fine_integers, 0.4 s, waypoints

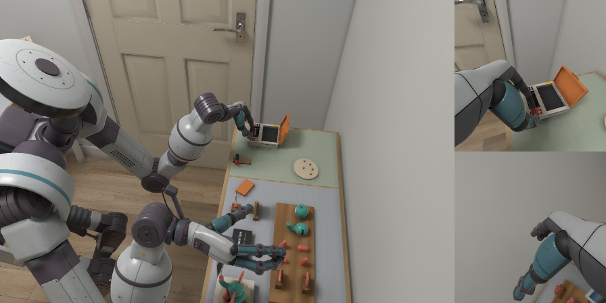R 706 -321 1108, 90 40 -20, 42 -90 8, 119, tips 21 -14 152, 30 130 154, 6 130 155. L 722 289 858, 50 -10 -86, -18 -98 1, 27, tips 21 -25 153, 22 -89 155, 8 -55 79. Base. Camera 620 -791 1874, 1 69 -73, 100 -1 0
70597,-32086,110807,-22057,-5670,-18410,11900,2130,-1358,15191,2994,12960,15360,575,13027,15451,72249,28929,85841,29645,-2691,8148,2702,2112,-2496,15325,2195,-8934,15482,841,-5543,7883,0,0,0

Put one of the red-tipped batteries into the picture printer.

70605,-32093,110790,-22066,-5661,-18411,11900,2125,-1353,15192,2996,12954,15362,572,13023,15453,73014,33309,86170,29585,-2808,8282,1178,2147,-3411,15218,2302,-8027,15347,843,-5616,7825,-3,1,-1
